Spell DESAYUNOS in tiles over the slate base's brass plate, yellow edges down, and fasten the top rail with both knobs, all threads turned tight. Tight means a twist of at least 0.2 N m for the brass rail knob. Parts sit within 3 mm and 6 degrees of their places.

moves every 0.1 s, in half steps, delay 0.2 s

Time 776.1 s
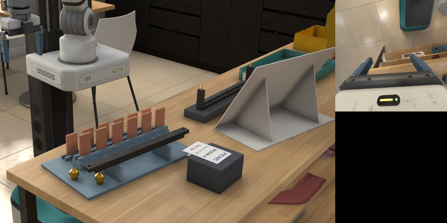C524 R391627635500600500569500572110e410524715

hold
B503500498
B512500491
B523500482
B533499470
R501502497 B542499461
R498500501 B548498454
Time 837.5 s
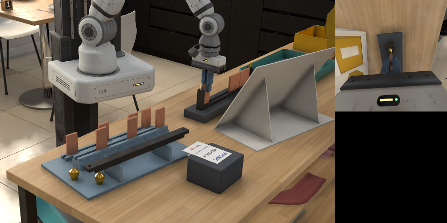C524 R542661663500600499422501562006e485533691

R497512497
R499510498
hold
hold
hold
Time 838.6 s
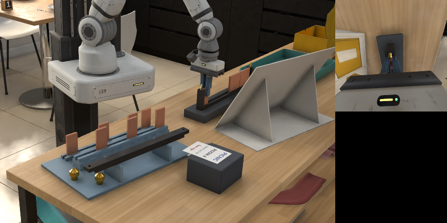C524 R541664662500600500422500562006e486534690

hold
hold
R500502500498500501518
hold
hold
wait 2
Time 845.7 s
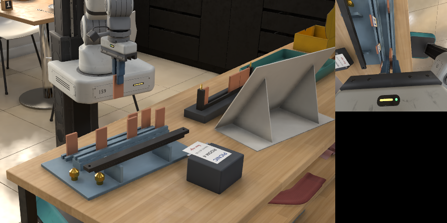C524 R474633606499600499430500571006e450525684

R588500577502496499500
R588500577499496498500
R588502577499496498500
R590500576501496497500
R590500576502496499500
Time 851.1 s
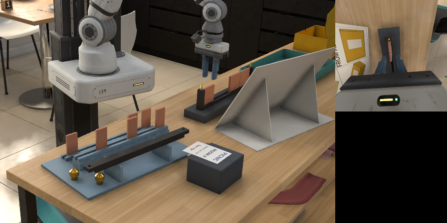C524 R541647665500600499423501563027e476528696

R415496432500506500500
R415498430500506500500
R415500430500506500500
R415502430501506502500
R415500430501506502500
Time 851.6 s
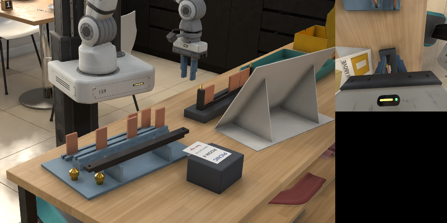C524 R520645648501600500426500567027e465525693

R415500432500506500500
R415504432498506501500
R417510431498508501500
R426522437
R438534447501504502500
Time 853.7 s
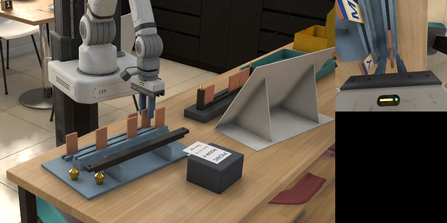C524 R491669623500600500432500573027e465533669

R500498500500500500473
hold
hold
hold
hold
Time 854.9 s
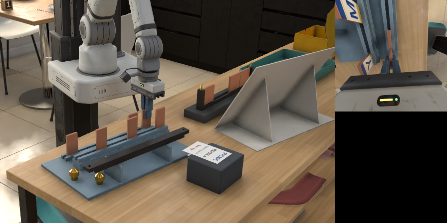C524 R491668623499600500432499573006e464532670

R500418500
R500408500
R500404500
R504406505
R524422523
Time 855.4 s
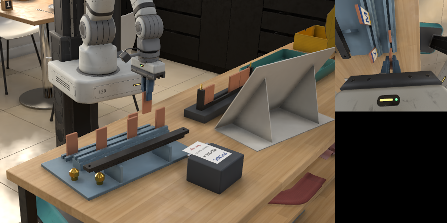C524 R491648622500600500432500573006e456525684

R549440543500498500500
R572466562500494500500
R583484570500494500500
R590498576500494500500
R593500578502494499500
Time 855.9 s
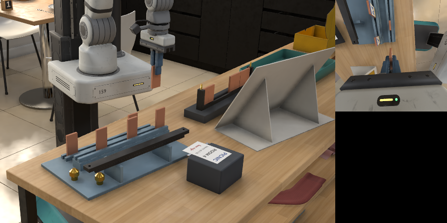C524 R502633632500600500430500571006e455522695

R591500578501494497500
R590500576501494497500
R591502578502494499500
R591502578502494499500
R593504578500494500500
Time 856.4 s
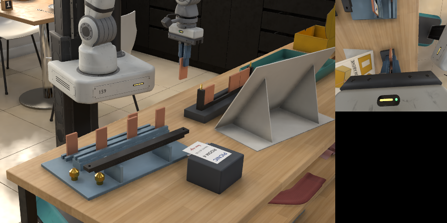C524 R525632652500600499426500567006e462523698

R590506576499494498500
R587514573501494497500
R577522564502494499500
R554528545502496499500
R531530524
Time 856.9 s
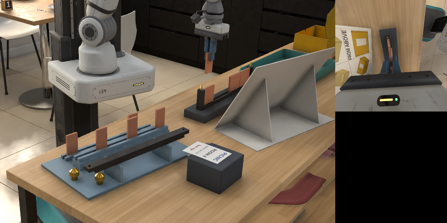C524 R547634672500600500423500563006e474527700

R510520509
hold
hold
hold
hold
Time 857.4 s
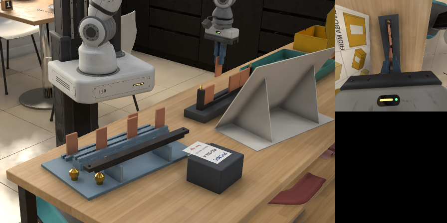C524 R553639677500600500422500563006e478528700

R500516500
R498532501498498501500
R498548501
R500556500
R500562500
R498562501
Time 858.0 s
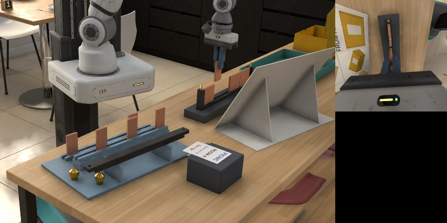C524 R553646677500600499422500562006e483530699

R498550501
R499538498
R499528498
R499522498
R497516499
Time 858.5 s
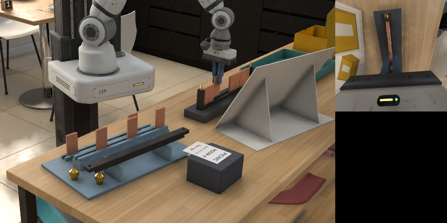C524 R552659677500600499422500562006e490534697

R497514497
R497512499
R499510498
hold
hold
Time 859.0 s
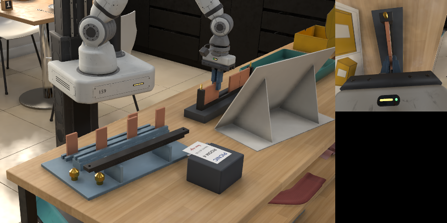C524 R552663676500600499422500562006e492536696

R500500500
hold
hold
R500500500500500500518
hold
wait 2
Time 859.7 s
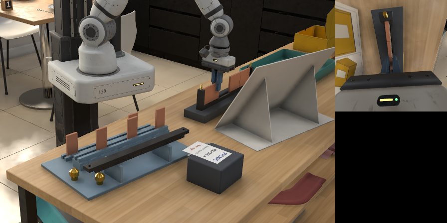C524 R552664676500600499422500562013e492536696

R500500500
hold
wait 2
R500480500
R500458500
R495432498
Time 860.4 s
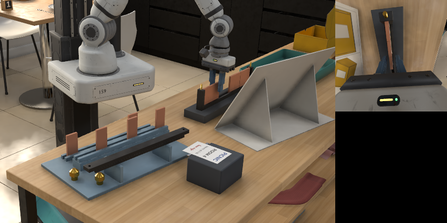C524 R552663676500600499422500562024e492535696

R487422490500500500503
R467430470500502500500
R442450450
R422472434500504500500
R415488426
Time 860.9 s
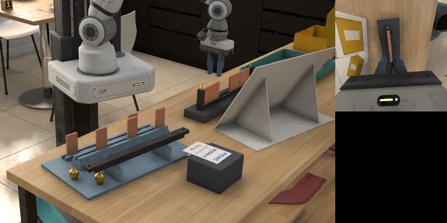C524 R546646670500600499422501563027e478528698

R414498424501504502500
R414500422
R414500422498504501500
R412500423498504501500
R412502423
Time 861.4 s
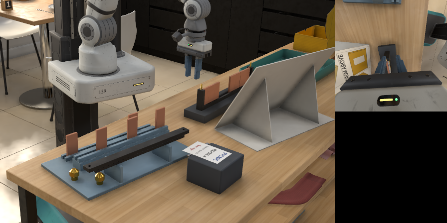C524 R524645651500600500424500565027e466525693

R413502420501502502500
R413500420500504500500
R414500422
R414500422498504501500
R414500422
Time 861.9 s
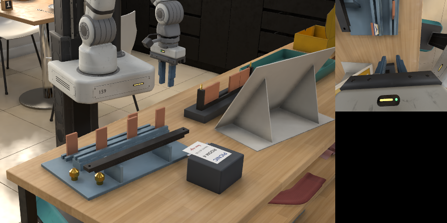C524 R502645631501600500426501567027e459525688

R413500420499504503500
R413500420
R413502420501504502500
R413500420
R413502420500504500500
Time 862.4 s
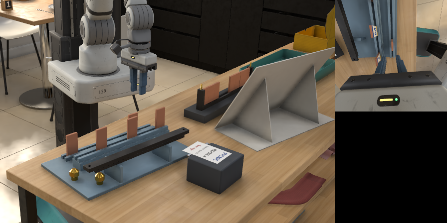C524 R479645611500600500428500569027e453527679

R413500420
R413500420498504501500
R413502420
R415504420499504503500
R416508421501504502500
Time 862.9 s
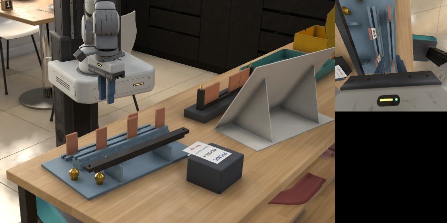C524 R457645591501600500430501571027e447531666

R422520427
R431534439500502500500
R459540462
R483536485
R499520498
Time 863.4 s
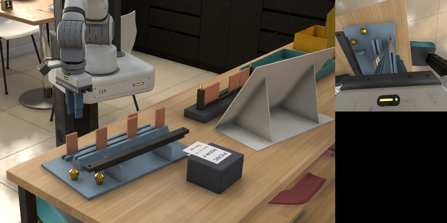C524 R439651574501600501432500573027e440540652

R500508500498500501500
hold
hold
hold
R500518500
R497540499
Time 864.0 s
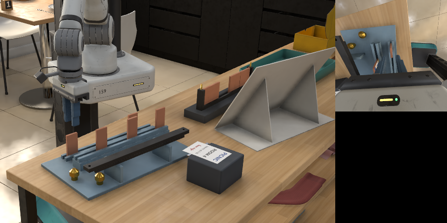C524 R439654574500600500432500573027e440541651

R497558499
R497560499
R500552500
R500540500
R500524500
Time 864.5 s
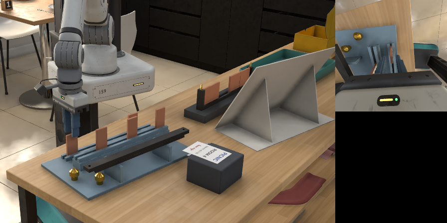C524 R438665574500600500432500573027e440546645

hold
hold
R500498500500500500473
hold
hold
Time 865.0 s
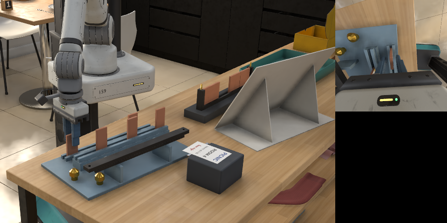C524 R438669574500600500432500573027e440548643

hold
hold
hold
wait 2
R500488500
R500474500
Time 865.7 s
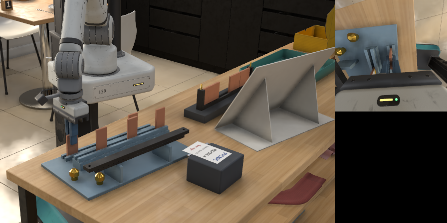C524 R438669574500600500432500573006e440548643

R500452500
R500436500
R500420500
R500410500
R500404500
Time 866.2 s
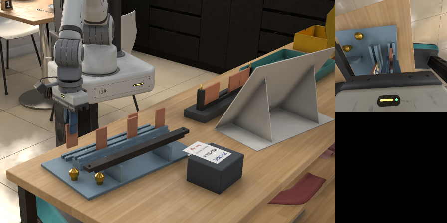C524 R438657574500600500432500573006e440542649

R504406505
R521420520
R541436540500498500500
R564462559
R578480573500496500500
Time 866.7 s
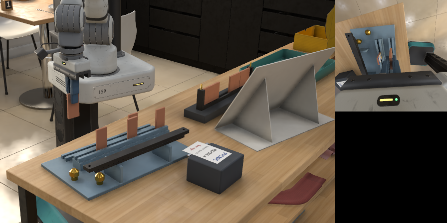C524 R442635577500600500431500573006e441534661

R584494579
R584498579
R584500579502498499500
R586500578502496499500
R586500578
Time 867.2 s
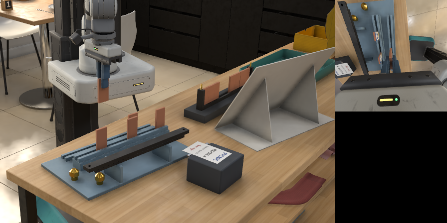C524 R463632597500600500430500571006e448527676

R584500579500496500500
R584500579
R586500578499496498500
R586500578
R586500578501498497500
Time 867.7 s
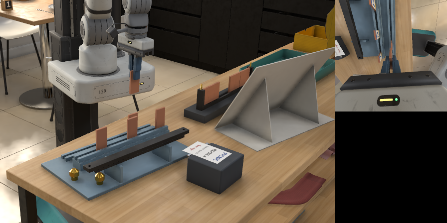C524 R486633617499600499427500569006e452523689

R586500578502496499500
R586500578
R586500578
R586500578501498497500
R586498578501496497500
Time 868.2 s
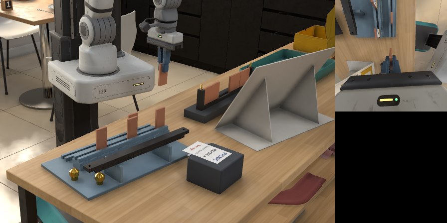C524 R507633637499600500426500567006e456522696

R587498575
R587500575500496500500
R588500577
R589500579501496497500
R588500577
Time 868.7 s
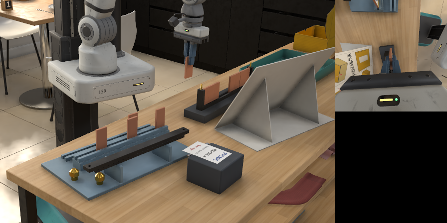C524 R529633657499600499424500565006e463523699

R588502577502498499500
R588504577500496500500
R584512572
R574520563
R552526544502498499500
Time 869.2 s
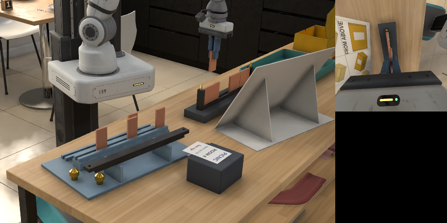C524 R551634677499600499422500563006e475527702

R529528525
R512518508
hold
hold
hold
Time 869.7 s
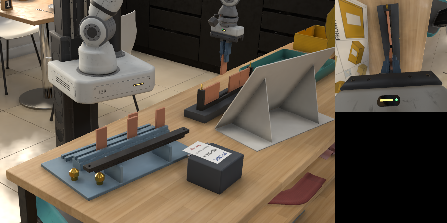C524 R558639684500600500422500562006e482529703

hold
R498514501
R498532501499500498500
R498550501
R498558501
R500562500
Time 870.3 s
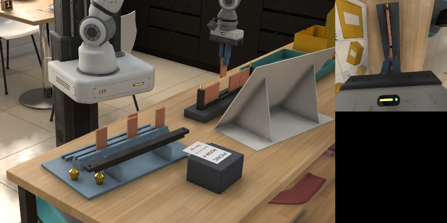C524 R558644684500600500422501562006e484531702

R500560500
R497550499
R497538499
R499528498
R499522498
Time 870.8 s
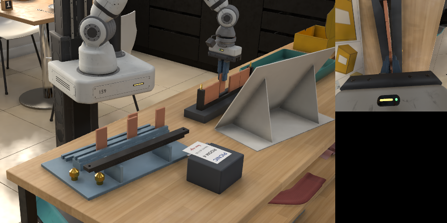C524 R558658684500600499422501562006e492535700

R497516499
R497514497
R499514498
R499510498
R500504500
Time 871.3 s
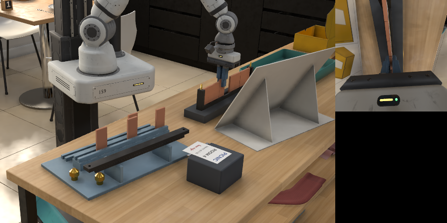C524 R558663683500600499422501562006e495537699

hold
hold
R500502500498500501518
hold
hold
hold
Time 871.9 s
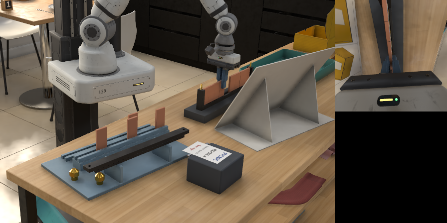C524 R558664683500600499422501562006e495537699

hold
hold
hold
hold
R500480500
R500458500
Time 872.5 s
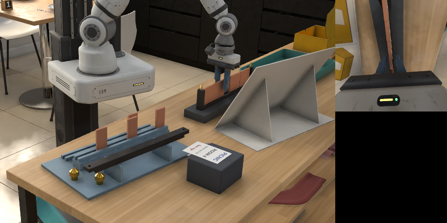C524 R558664683500600499422501562024e495537699

R497434497
R490424491500500500503
R474430467
R455448445501502502500
R440472423501506502500
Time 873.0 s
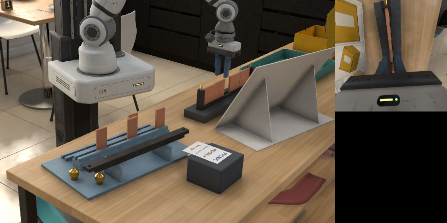C524 R555649681501600499422501562027e485531700

R432488415500506500500
R431496411500506500500
R431498411500506500500
R431500411
R429500412501504502500
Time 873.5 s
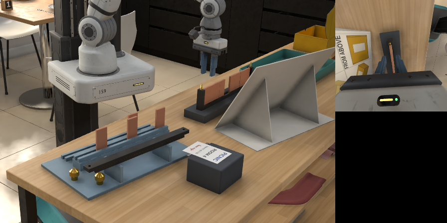C524 R539645659501600500425501566027e474527694

R428500410501506502500
R430500409498506501500
R430500409498506501500
R431500411498506501500
R432502409500506500500
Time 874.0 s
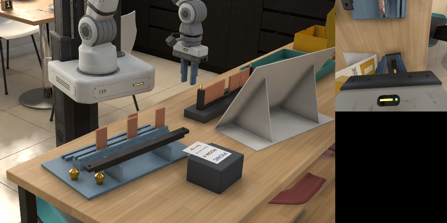C524 R521645636501600500428500569027e468527687

R433506410500506500500
R435514416
R443522426499504503500
R461528449
R480526471
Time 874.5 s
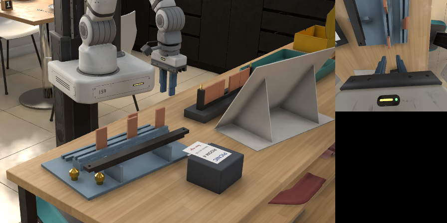C524 R504647614500600501431500572027e464530676

R493518492
R499506498
hold
hold
hold
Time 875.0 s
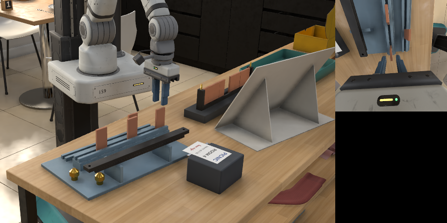C524 R501651611500600500431500573027e465532672

R501514502
R501530504
R501544504
R503546501
R501542502
R500532500
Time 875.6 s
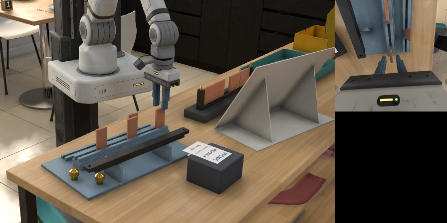C524 R502658611500600500431500573027e467534668

R500516500
R500504500
hold
R498500501500500500473
R500500500
